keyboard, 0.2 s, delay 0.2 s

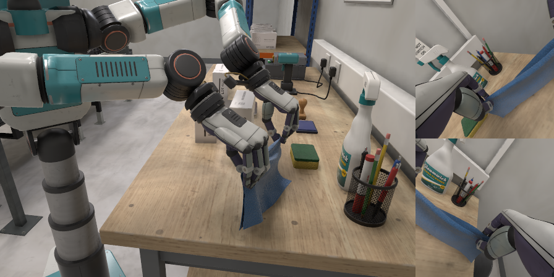R 78 299 477, 13 99 -6, 88 -14 -45, 0, tips 22 42 121, 21 57 122, 4 55 123, -12 56 119, -28 57 107. L 176 307 666, 6 100 -3, -89 7 45, 0, tips 21 -42 121, 21 -58 122, 4 -55 123, -13 -56 119, -28 -57 107. Camera 1319, 0 42 91, 100 0 0

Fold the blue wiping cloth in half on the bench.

R> d2 s1 L> d1 f5 s1
